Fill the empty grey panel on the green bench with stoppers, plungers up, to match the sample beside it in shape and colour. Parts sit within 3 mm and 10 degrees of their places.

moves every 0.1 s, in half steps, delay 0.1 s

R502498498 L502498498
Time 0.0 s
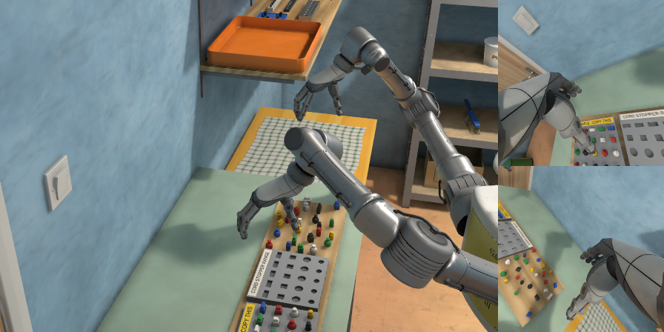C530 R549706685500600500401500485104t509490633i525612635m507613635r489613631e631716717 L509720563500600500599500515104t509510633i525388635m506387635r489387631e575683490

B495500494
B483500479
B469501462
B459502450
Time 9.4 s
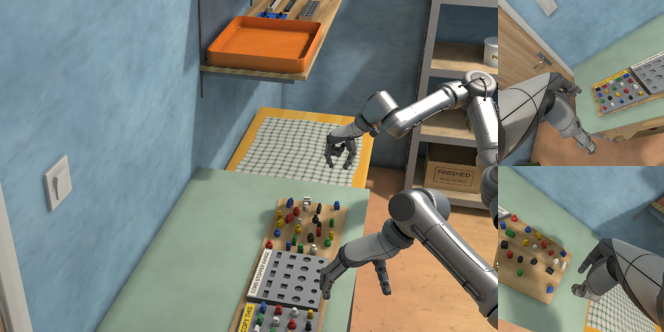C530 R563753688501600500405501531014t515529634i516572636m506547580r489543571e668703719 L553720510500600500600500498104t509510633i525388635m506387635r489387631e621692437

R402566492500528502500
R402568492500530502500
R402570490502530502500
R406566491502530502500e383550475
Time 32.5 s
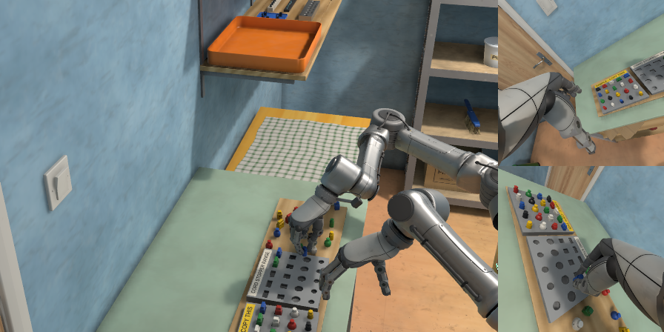C530 R538770601500600499409500457000t517539634i518564635m507548572r489545562e600723693 L553720510500600500600500498104t509510633i525388635m506387635r489387631e621692437

R534506427t501510497m500500497r500501498
R522510453
R511522480
R505534495
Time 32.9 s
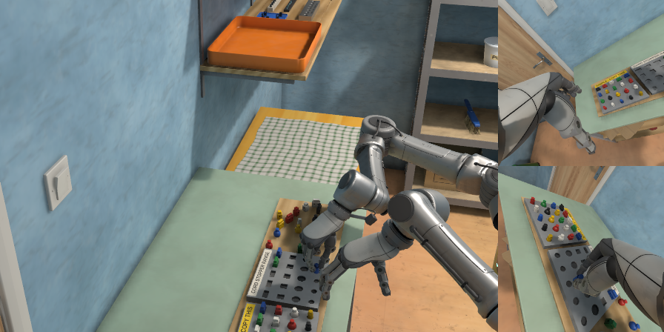C530 R543772590500600500409500458000t517539634i518564635m507548569r489546560e593725687 L553720510500600500600500498104t509510633i525388635m506387635r489387631e621692437

R502526500
hold
hold
hold
R504500503497500504500
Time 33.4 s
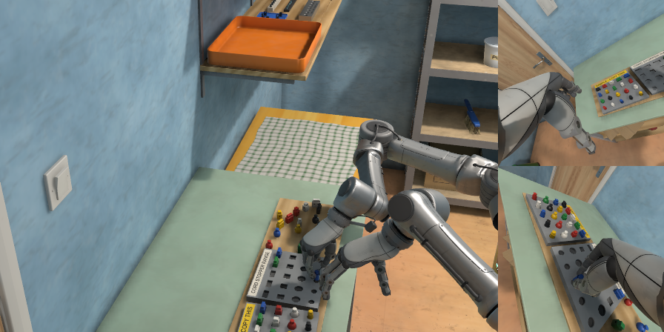C530 R543776589500600499409500458000t517539634i518564635m507548569r489546560e593728687 L553720510500600500600500498104t509510633i525388635m506387635r489387631e621692437

R508506503496502512500
R508510503496502513500
R506510503
R504510503
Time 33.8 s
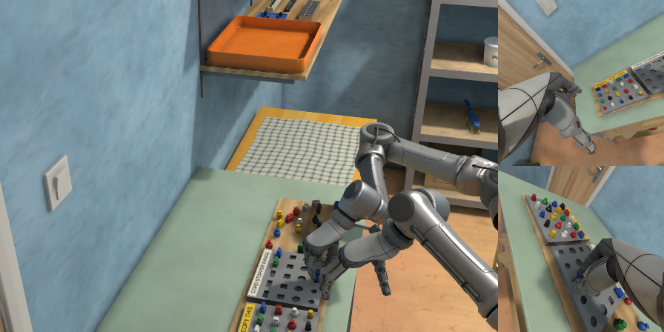C530 R544778590493600497409493458000t517539634i518564635m507548569r489546560e595732688 L553720510500600500600500498104t509510633i525388635m506387635r489387631e621692437

R502510500
R502508498
hold
hold
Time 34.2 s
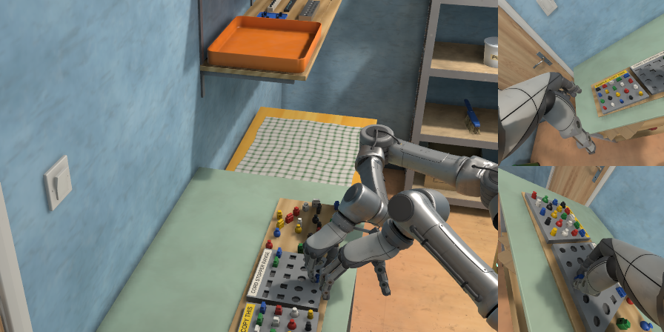C530 R544780590494600497409493458000t517539634i518564635m507548569r489546560e595733688 L553720510500600500600500498104t509510633i525388635m506387635r489387631e621692437

Rt501508498i500492498m500501499
Rt501504499i500496499m500500499
Rt500499500i501500500m500499500
Ri501500500m500499501
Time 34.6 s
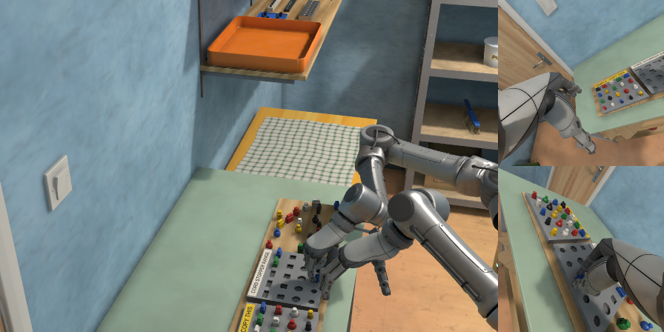C530 R544779590494600497409493458001t517539634i517565636m507548568r489546560e595733688 L553720510500600500600500498104t509510633i525388635m506387635r489387631e621692437

Rt500499500i500501500
Rt500499500
Rt500498500i500501500
Rt499493500i500505500m500500501r500500501
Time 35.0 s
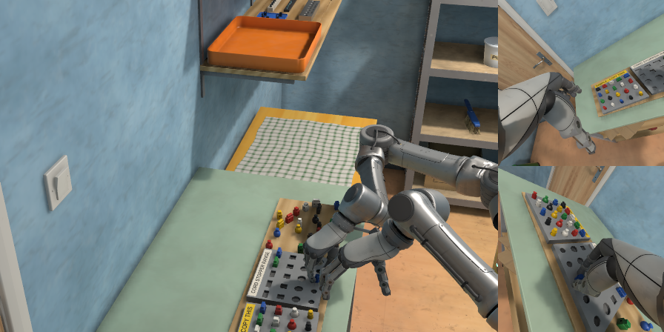C530 R544779590494600497409493458003t516537634i517566636m507548569r489546560e595733688 L553720510500600500600500498104t509510633i525388635m506387635r489387631e621692437

Rt498490500i499507500m500500502r500498505
Rt498489500i499505500m500499507r500497507
Rt499492500m500500505r500498507
Rt500498500r500499506
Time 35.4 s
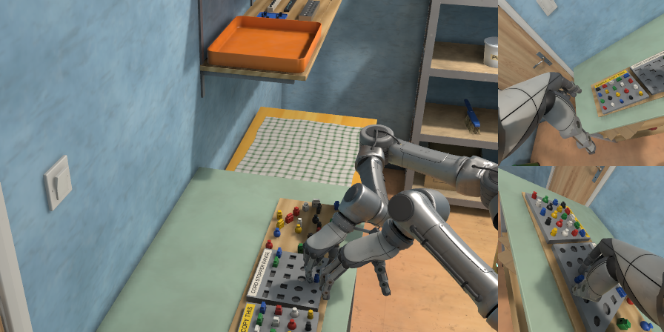C530 R544779590494600497409493458017t515526634i517573636m507547574r489543567e595733688 L553720510500600500600500498104t509510633i525388635m506387635r489387631e621692437

Rt500502500m500500502r500500504
Rm500500502
Rt500503500m500500502
Rm500500502
Rm500500502
R502498502m500500502
R502496502m499500502
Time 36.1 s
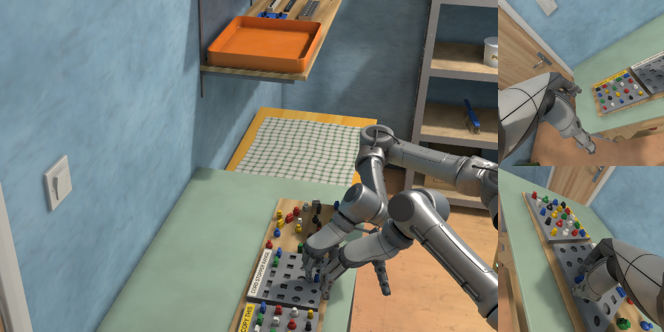C530 R544779590494600497409493458014t515529634i517573636m507547578r489543571e595733688 L553720510500600500600500498104t509510633i525388635m506387635r489387631e621692437

R502482500m499500502
R502460500
R506450511
R510456528e521462522
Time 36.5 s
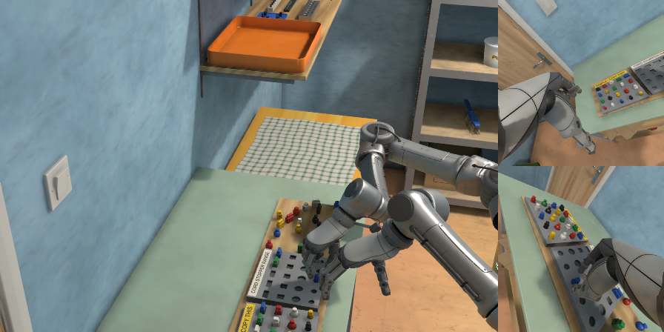C530 R544773591494600497409493458014t515529634i517573636m506547580r489543571e595729689 L553720510500600500600500498104t509510633i525388635m506387635r489387631e621692437

R517472557500504498500
R525488585501506496500
R530498602501506494500
R531502606501506494500
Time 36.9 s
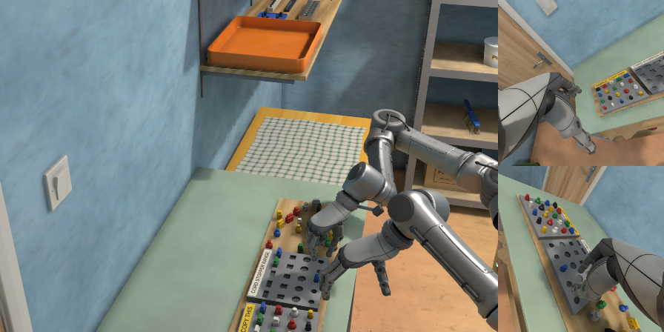C530 R548770606495600498408495461014t515529634i517573636m506547580r489543571e607723701 L553720510500600500600500498104t509510633i525388635m506387635r489387631e621692437

R531504606503506496500
R531508604503508496500
R531512604503508494500
R531520604501506494500e597472540
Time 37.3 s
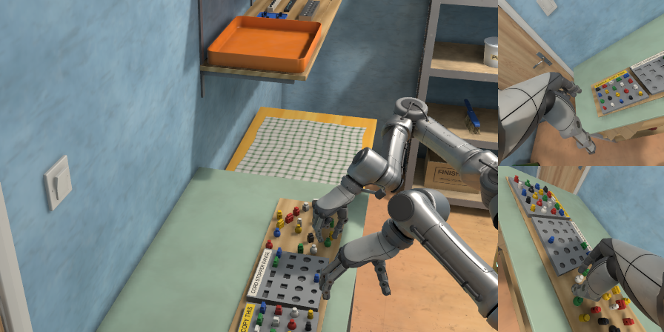C530 R555772628498600499406498466014t515529634i517573636m506547580r489543571e628720714 L553720510500600500600500498104t509510633i525388635m506387635r489387631e621692437

R527520585501506496500
R517516556
R510510528
hold
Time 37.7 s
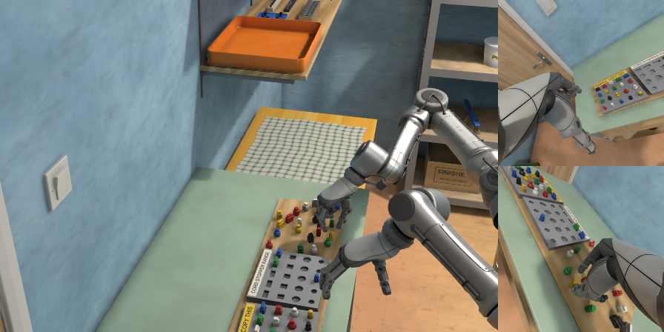C530 R559775642500600499405499469014t515529634i517573636m506547580r489543571e641716718 L553720510500600500600500498104t509510633i525388635m506387635r489387631e621692437

hold
hold
hold
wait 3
R501520496t500501500i499497500
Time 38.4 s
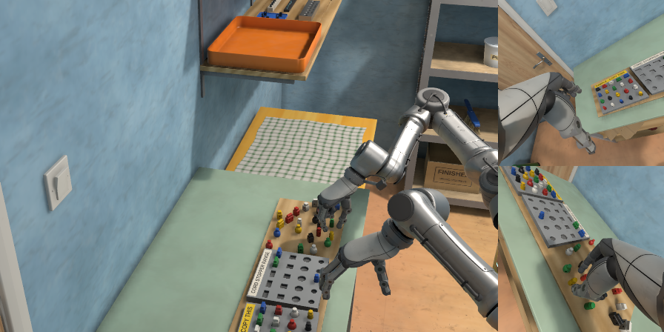C530 R559776642500600499405500469014t515529634i517573636m506547580r489543571e641716718 L553720510500600500600500498104t509510633i525388635m506387635r489387631e621692437

R501538496t501504500i500494500
R502532498
Rt501504500i501493499
Rt500503500i500494500
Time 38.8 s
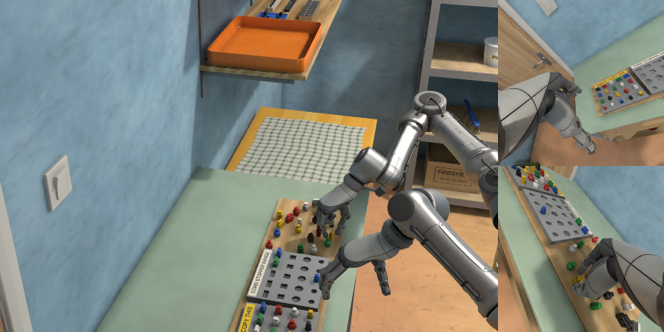C530 R558781641500600499405500469008t516533634i517567636m506547580r489543571e640719718 L552720510500600500600500498104t509510633i525388635m506387635r489387631e621692437

Rt500503500i500495500
Rt500503500i500495500
Rt500504500i500499499
R500492500t500503499i501496498
